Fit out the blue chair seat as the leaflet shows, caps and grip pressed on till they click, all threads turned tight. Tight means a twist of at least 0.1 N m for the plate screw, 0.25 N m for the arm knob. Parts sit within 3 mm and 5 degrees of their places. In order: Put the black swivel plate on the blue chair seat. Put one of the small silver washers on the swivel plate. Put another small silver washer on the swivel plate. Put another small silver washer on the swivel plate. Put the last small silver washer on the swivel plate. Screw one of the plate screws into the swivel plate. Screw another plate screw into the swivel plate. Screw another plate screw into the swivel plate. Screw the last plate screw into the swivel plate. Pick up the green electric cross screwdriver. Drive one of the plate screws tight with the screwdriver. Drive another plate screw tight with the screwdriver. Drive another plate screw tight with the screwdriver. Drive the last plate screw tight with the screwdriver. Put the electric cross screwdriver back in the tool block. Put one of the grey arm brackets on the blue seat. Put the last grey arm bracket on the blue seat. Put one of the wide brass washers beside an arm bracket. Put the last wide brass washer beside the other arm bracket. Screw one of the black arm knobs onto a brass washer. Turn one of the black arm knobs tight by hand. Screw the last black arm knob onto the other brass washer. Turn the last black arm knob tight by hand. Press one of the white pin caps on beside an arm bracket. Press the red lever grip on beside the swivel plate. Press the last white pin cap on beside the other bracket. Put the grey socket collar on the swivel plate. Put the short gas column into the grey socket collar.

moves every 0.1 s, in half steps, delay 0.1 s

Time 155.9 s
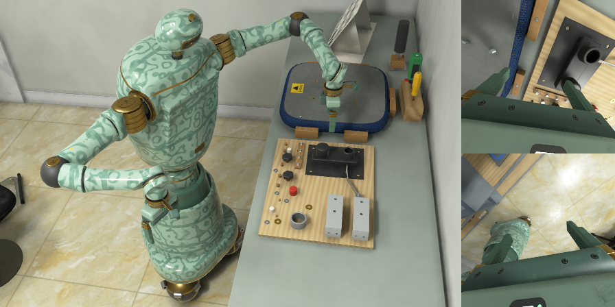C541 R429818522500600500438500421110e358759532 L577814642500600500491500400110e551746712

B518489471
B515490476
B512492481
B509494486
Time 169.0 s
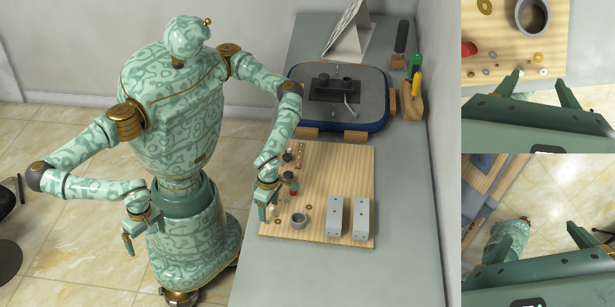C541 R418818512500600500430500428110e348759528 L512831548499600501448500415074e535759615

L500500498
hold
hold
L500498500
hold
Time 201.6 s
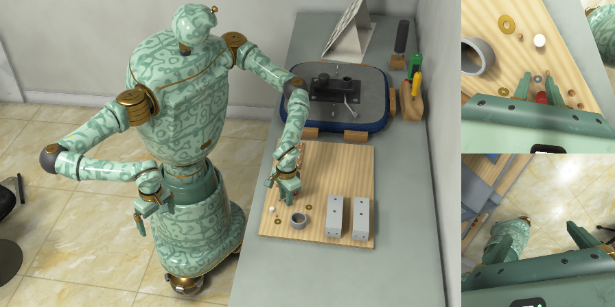C541 R424818531500600500431500428110e354758546 L529840570500600500452500588031e543772640

L500502502500500500485
hold
hold
L502502500500500500497
hold
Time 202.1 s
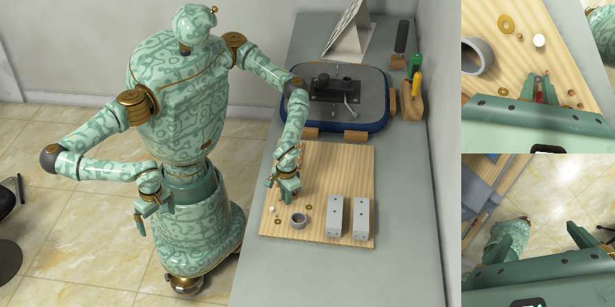C541 R424818531500600500431500428110e354758546 L529840570500600500452500588017e543772640

hold
L500502502498500500496
L500502502498500500509
hold
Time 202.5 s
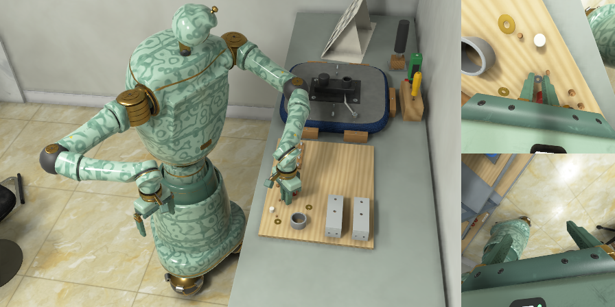C541 R424818531500600500431500428110e354758546 L529840570500600500452500588017e543772640

hold
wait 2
L502480506
L507456516e521466513
L526436545
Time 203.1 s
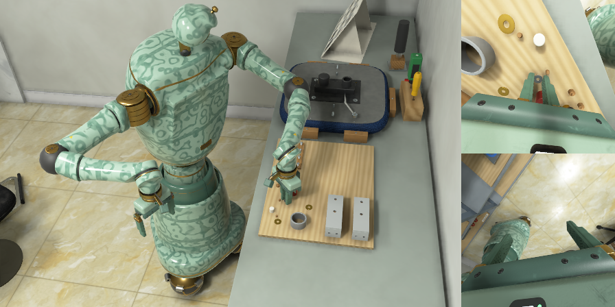C541 R424818531500600500431500428110e354758546 L529839570500600500452500588017e544771641

L542434578
L555444603
L561458615
L563468617
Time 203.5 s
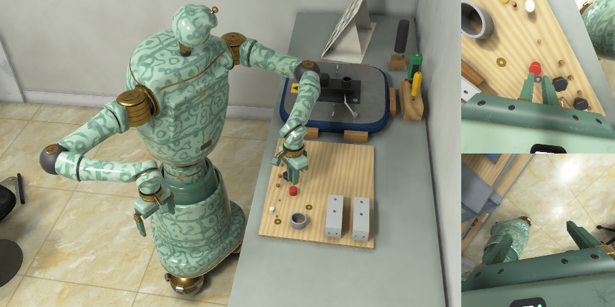C541 R424818531500600500431500428110e354759546 L537826585500600499452501588017e556762655

L564472619
L564476621
L566478621
L566478621
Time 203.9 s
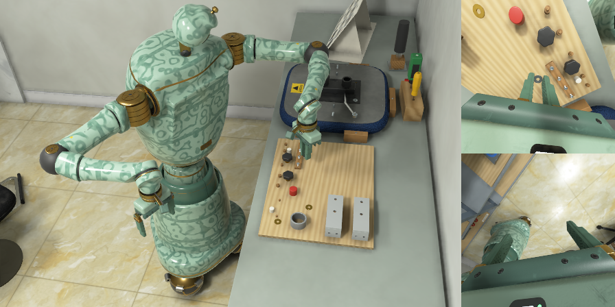C541 R424818531500600500431500428110e354759546 L551820609500600499452501588017e565758681

L566478623
L566478623
L566476623502500498500
L566476621
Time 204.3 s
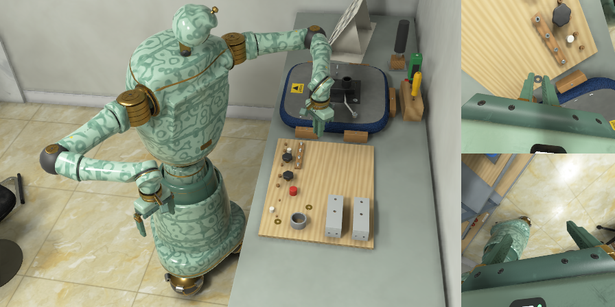C541 R424818531500600500431500428110e354759546 L566815638499600499452501588017e564757714

L566476621
L566478623
L564478623
L564478621
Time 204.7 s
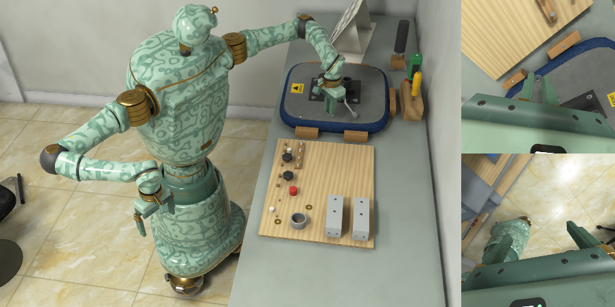C541 R424818531500600500431500428110e354759546 L580811663500600499452501588017e555757734

L566478621
L566478623502498500500
L564478623
L564482621
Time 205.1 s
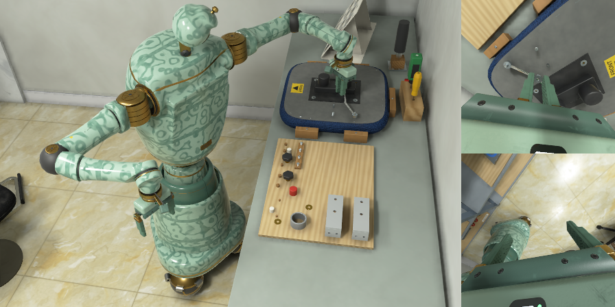C541 R424818531500600500431500428110e354759546 L592807685499600499452501588017e549757743

L566488621
L566502623
L564518619
L555548603502500498500
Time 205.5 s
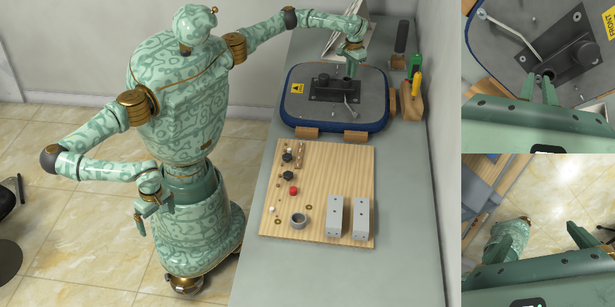C541 R424818531500600500431500428110e354759546 L606805710499600499452501588017e545757748

L544572582
L528578551
L513566523
L504538506
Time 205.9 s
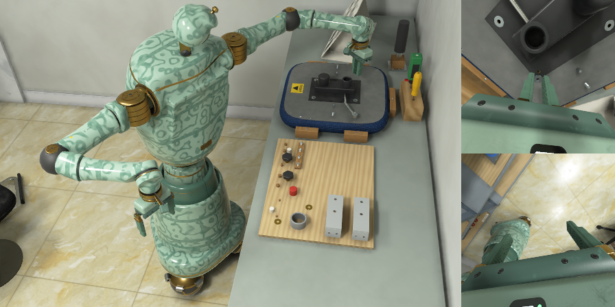C541 R424817531500600500431500428110e354759546 L616819727499600499452500587017e546759746

hold
L500500500
hold
L498502500
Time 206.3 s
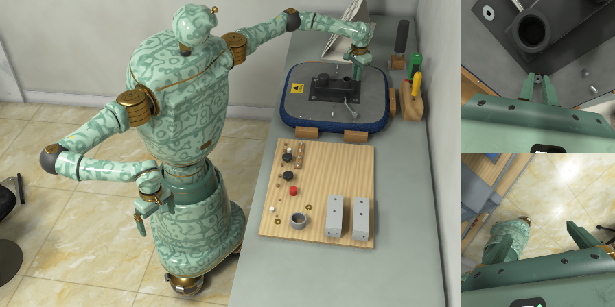C541 R424817531500600500431500428110e354759546 L616822728500600500452500587017e546759746

L498514500
L496526500502500500500
L498524500
L498516500
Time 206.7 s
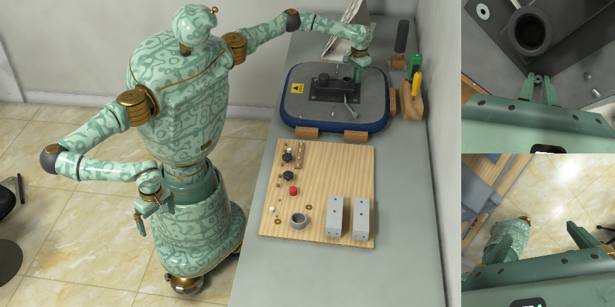C541 R424818531500600500431500428110e354759546 L615826727500600501452499587017e546759746

L498508500
hold
hold
hold
L500500500
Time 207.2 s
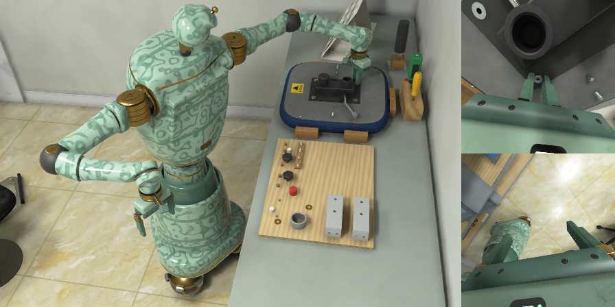C541 R424818531500600500431500428110e354759546 L615827727500600500452500587017e546759746

hold
hold
hold
L500500500500500500511
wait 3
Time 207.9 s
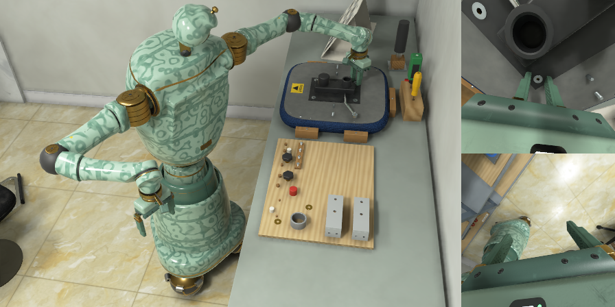C541 R424818531500600500431500428110e354759546 L615827727500600500452499587028e546759746

L500490500
L500466500
L492438494
L479410477
L464404454
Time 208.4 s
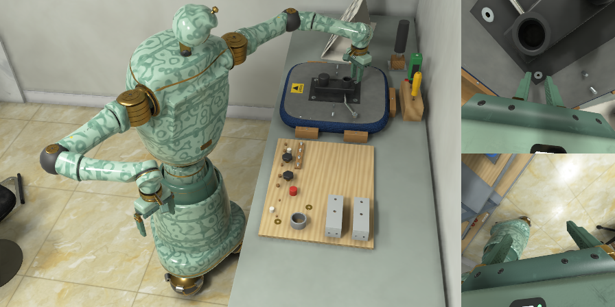C541 R424817531500600500431500428110e354759546 L614818726500600500452500587028e545758748

L443426425
L428458407
L421488396
L419510394
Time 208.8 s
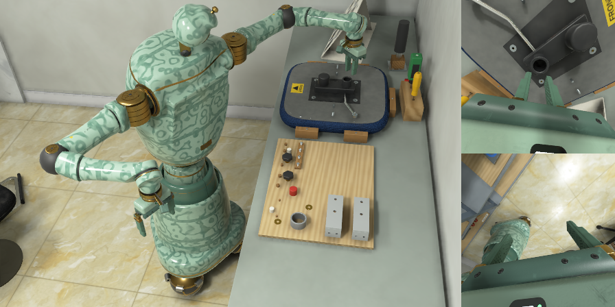C541 R424818531500600500431500428110e354759546 L604805713501600501452500588028e542757750

L417524392498500502500
L417530392
L417534394
L417536392
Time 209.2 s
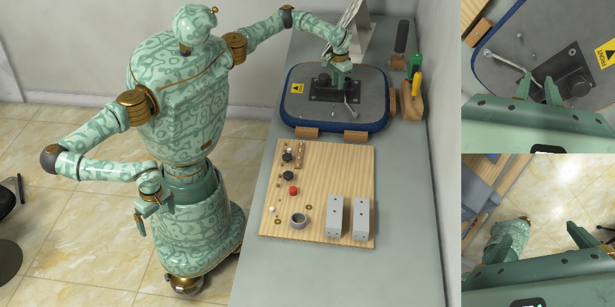C541 R424817531500600500431500428110e354759546 L585810688501600501452500587028e545757747

L417538392
L419538394e547512440
L419536394
L419534394
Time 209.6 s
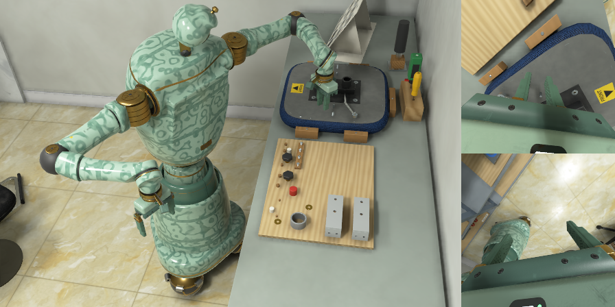C541 R424817531500600500431500428110e354759546 L570817669500600501451499587028e552760739

L419536398
L428534409
L445536431
L466530458
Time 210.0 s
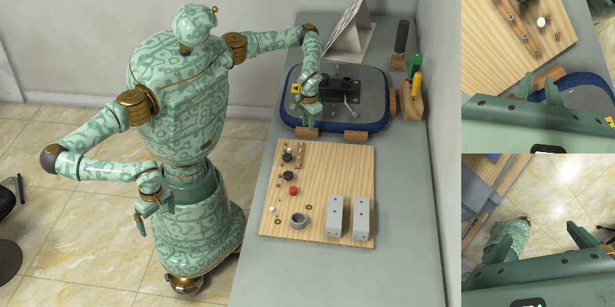C541 R424818531500600500431500428110e354758546 L552825646500600501452499588028e563765715

L485516481
hold
hold
L500498502498500500500
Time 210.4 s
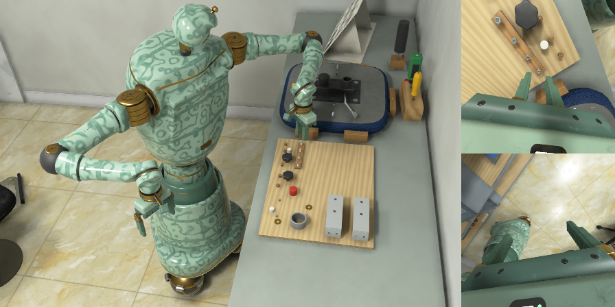C541 R424818531500600500431500428110e354758546 L549828642500600501452499587028e563767712

hold
L500506500500500500495
L498522500
L496536502
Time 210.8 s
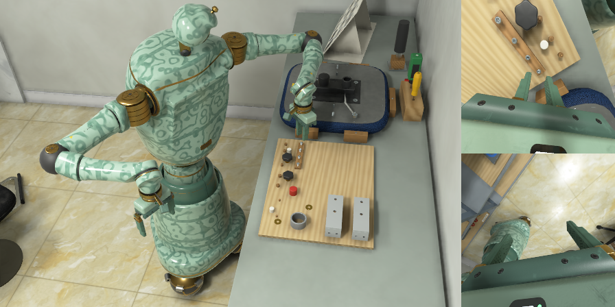C541 R424817531500600500431500428110e354758546 L549829642500600500452500588023e563768713

L496540502498500500500
L496532502
L498516502
hold
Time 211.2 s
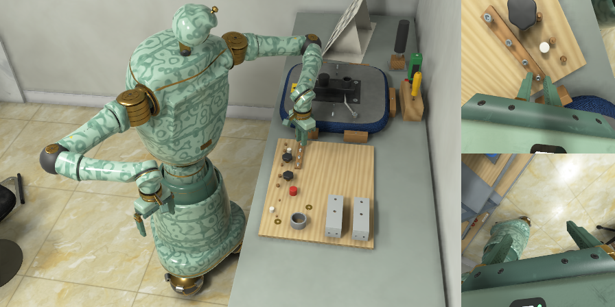C541 R424818531500600500431500428110e354758546 L549836642500600500452500587023e563771713

hold
L500498500500500500485
hold
hold
hold
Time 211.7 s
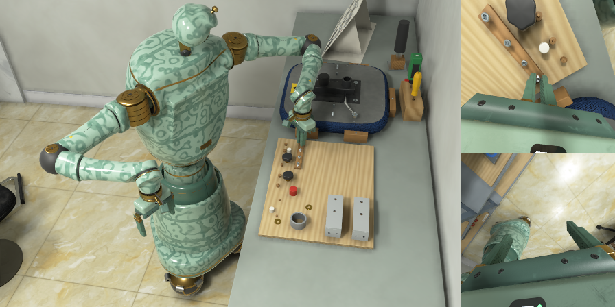C541 R424818531500600500431500428110e354758546 L549836642500600500452500587010e563771713

hold
L500486502500500500497
L500468502e504478504
L511448519
L524434543
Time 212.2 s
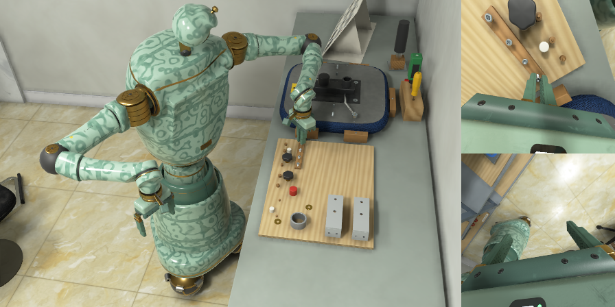C541 R424818531500600500431500428110e354759546 L549832643500600500452500588010e563767715

L539432574
L549436598
L555440615
L552446621
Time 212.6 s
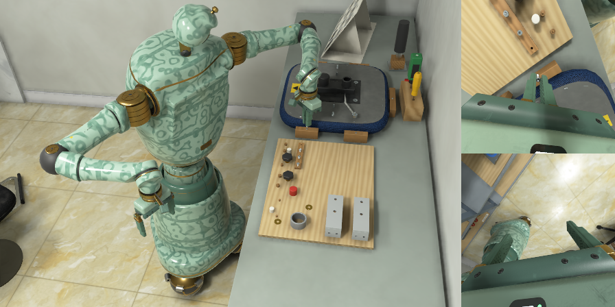C541 R424818531500600500431500428110e354759546 L556820656500600499451501587010e558761729

L546450622
L542448624
L536448628
L532450630e421498564
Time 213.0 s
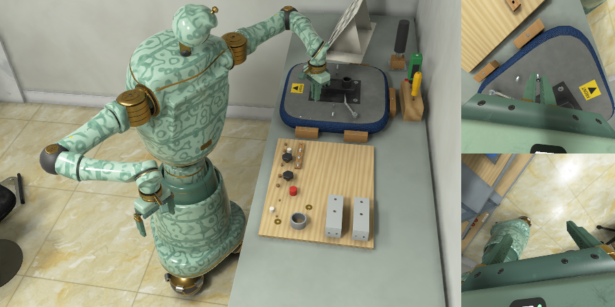C541 R424818531500600500431500428110e354759546 L567808681500600499452501587010e542757750

L526456633
L520464635
L513478639504500500500
L509498639e428516533
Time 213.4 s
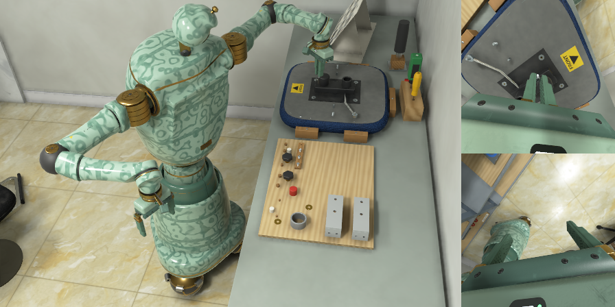C541 R424817531500600500431500428110e354758546 L572799708500600498452501587010e525756763

L504538620
L501578596
L501588560
L501576526e484540501
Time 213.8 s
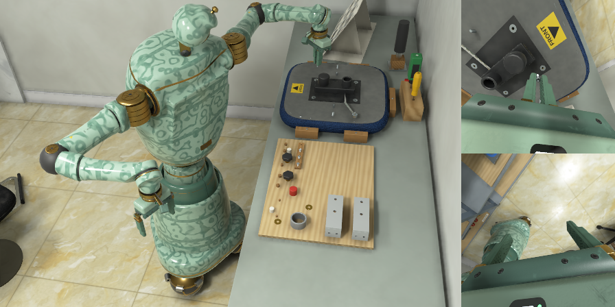C541 R424817531500600500431500428110e354759546 L574809735499600499452501587010e510764769

L500546506e492528500
L500518502e498506500
Le496500502
hold
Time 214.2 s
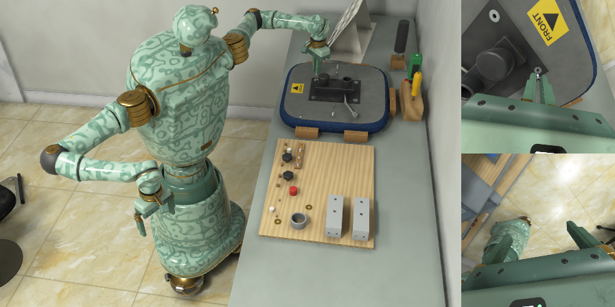C541 R424817531500600500431500428110e354759546 L574817736499600500452500588010e509767769

hold
L500516498
L500534498
L500532498
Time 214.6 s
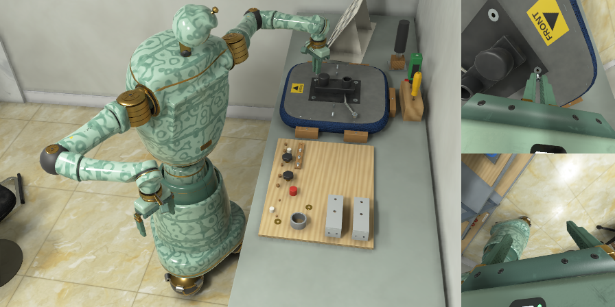C541 R424818531500600500431500428110e354759546 L574818736500600500452500588010e509768769

L500522500
L500516500
L500514500
L500508500
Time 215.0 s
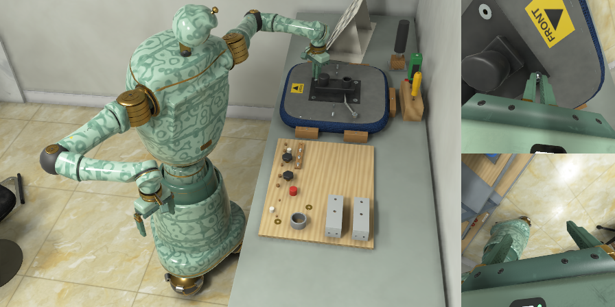C541 R424817531500600500431500428110e354759546 L574824736500600500452500588010e509769768

hold
hold
hold
L500504500500540500495e498518498
L498508500500576500500
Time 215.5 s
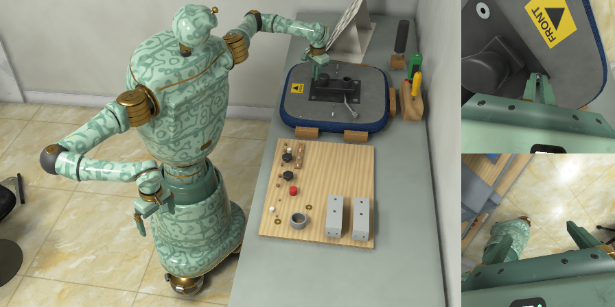C541 R424818531500600500431500428110e354759546 L574825736500600500452500588010e509770768

L498506502500584500500e496524496
L498500502502572500500
L498498502502542500500
L498494500500516500500
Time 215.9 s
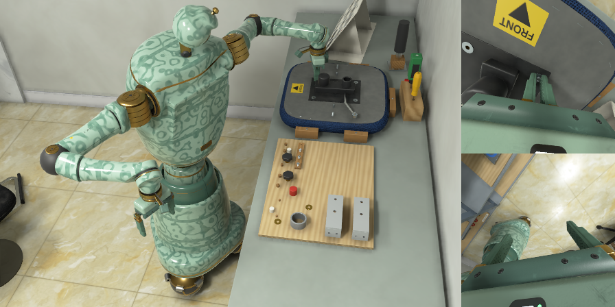C541 R424817531500600500431500428110e354759546 L574826736500600500504500600010e509774768

hold
L498492500
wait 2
L498498500500500500500
hold
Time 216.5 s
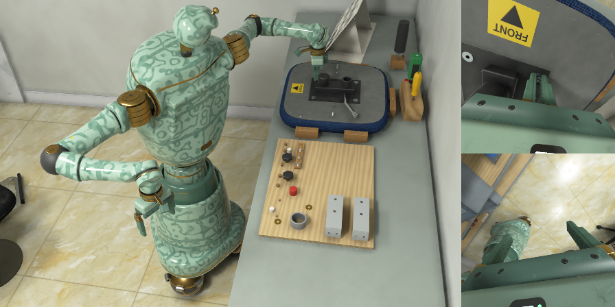C541 R425817531500600500431500428110e354759546 L574826736500600500511500599010e509774768

hold
hold
L500498500
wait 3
L500498500500500500512
hold
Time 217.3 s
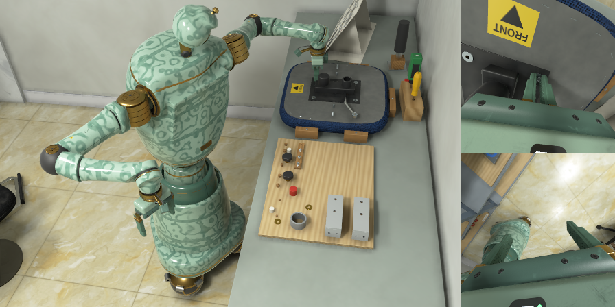C541 R424818531500600500431500428110e354759546 L574826736500600500511500599011e509774768

hold
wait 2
L498500502
L498492502
L498470500
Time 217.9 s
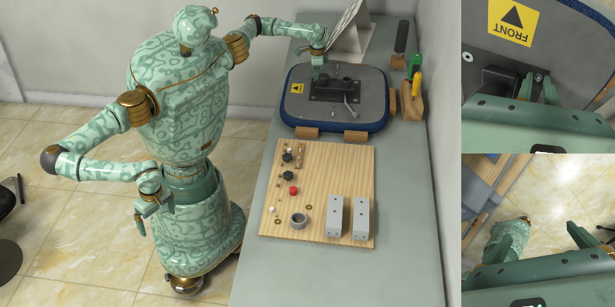C541 R424818531500600500431500428110e354759546 L574826736500600500511500599022e509774768

L498444494
L499414476e518458501
L500400452e536452494
L498416416e553452486
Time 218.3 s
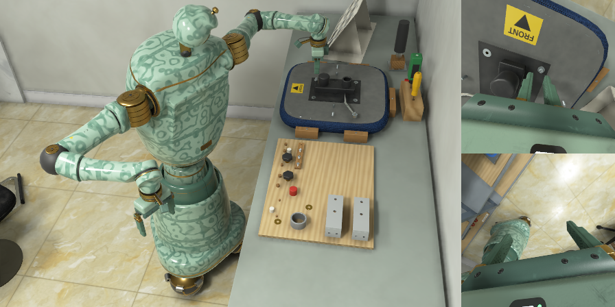C541 R424817531500600500431500428110e354759546 L574812733500600500511500599022e510769768

L495446384e567460477
L492476367e578472468
L486502363e584484456
L480518363
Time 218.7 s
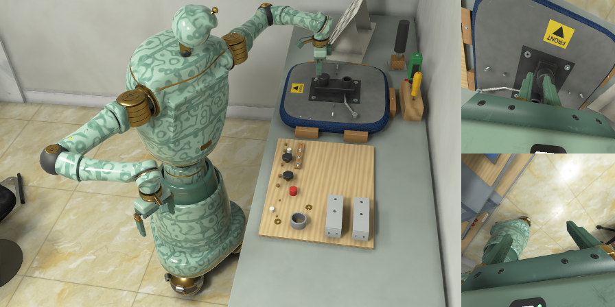C541 R424818531500600500431500428110e354759546 L573802709500600500511500599022e523760764

L476528363
L470534366
L464536368
L460536368
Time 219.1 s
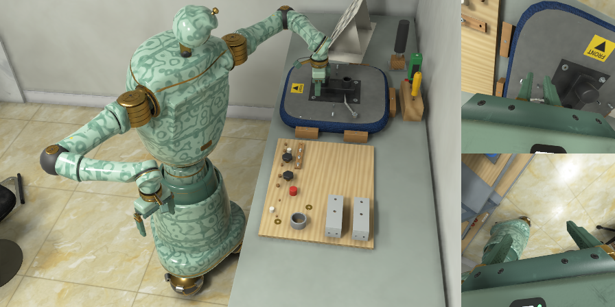C541 R424817531500600500431500428110e354759546 L566810677500600501511499599022e546758746

L456536370e577502396
L452536372496500500500
L448534373
L444540379
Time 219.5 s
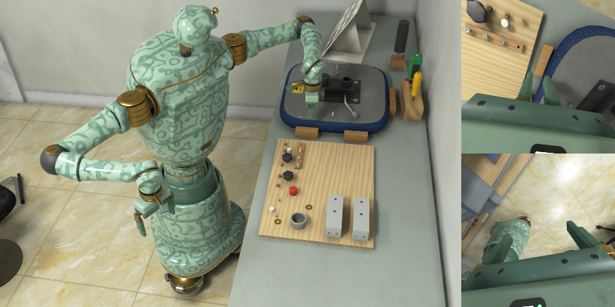C541 R424818531500600500431500428110e354759546 L558816654500600501511499599022e558759729

L445544391
L458548420
L472544451
L487528477
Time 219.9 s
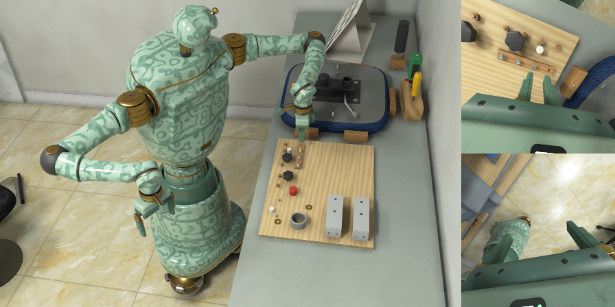C541 R424818531500600500431500428110e354759546 L547827633500600501511499599022e566764703

hold
hold
L500498498
L495498482
L492500460
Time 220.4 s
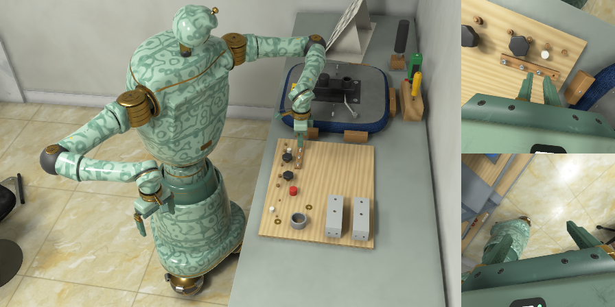C541 R424818531500600500431500428110e354759546 L547828632500600500511500599022e566765702

L487500435
L484498423
L485498431
L488500449
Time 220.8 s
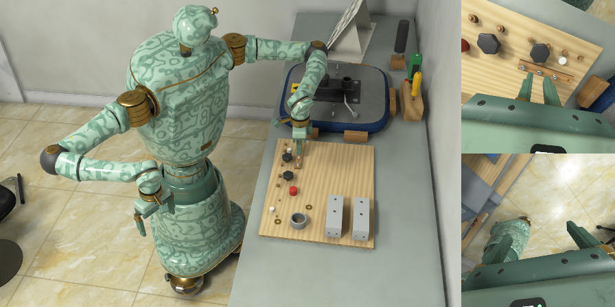C541 R424818531500600500431500428110e354759546 L544828618500600500511500599022e566766685

L493500474
hold
L500498500
hold
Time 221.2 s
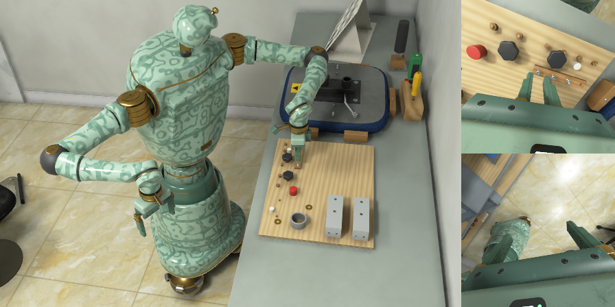C541 R424818531500600500431500428110e354759546 L543828613500600500511500599022e565766681

hold
hold
L500516500500500502500
L500534500
